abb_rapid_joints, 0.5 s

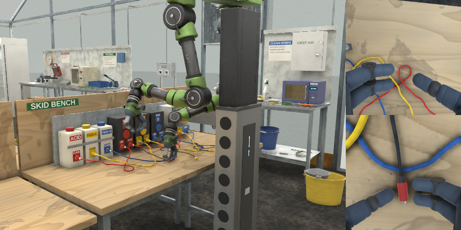R joints -55 -4 76 35 -53 113, 251 96 4, 2 -7 -100, 27 -96 7, 24, tips 0 -21 130, 12 20 131, -12 20 131. L joints 10 -21 123 -43 -103 -115, 262 334 204, -26 0 -97, 0 100 0, 24, tips 0 21 130, 12 -20 130, -12 -20 130. Torso joints 830. Base. Camera -920 1420 546, 65 -74 -16, -75 -66 0
T_ROB_R: MoveAbsJ [-54.9,-4.2,75.9,34.7,-52.7,112.7], vmax, fine, tool0;
T_ROB_R: g_MoveTo 23.7;
T_ROB_R: Set_thumb [0.0,-20.7,129.8];
T_ROB_R: Set_index [11.5,20.1,130.9];
T_ROB_R: Set_middle [-11.5,20.1,130.8];
T_ROB_L: MoveAbsJ [10.0,-21.3,122.9,-43.2,-103.2,-115.1], vmax, fine, tool0;
T_ROB_L: g_MoveTo 24.0;
T_ROB_L: Set_thumb [0.0,21.0,129.7];
T_ROB_L: Set_index [11.5,-20.0,130.5];
T_ROB_L: Set_middle [-11.5,-20.2,130.5];
Set_torso [829.6];
Set_base [0.0,0.0,0.0];

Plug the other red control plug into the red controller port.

T_ROB_R: MoveAbsJ [-53.8,-3.2,75.0,35.2,-53.6,111.2], vmax, fine, tool0;
T_ROB_R: g_MoveTo 23.8;
T_ROB_R: Set_thumb [0.0,-20.8,129.9];
T_ROB_R: Set_index [11.5,20.4,131.0];
T_ROB_R: Set_middle [-11.5,20.1,131.2];
T_ROB_L: g_MoveTo 23.9;
T_ROB_L: Set_thumb [0.0,20.7,129.4];
T_ROB_L: Set_index [11.5,-19.8,130.4];
T_ROB_L: Set_middle [-11.5,-20.5,131.2];
Set_base [-0.1,0.0,0.0];
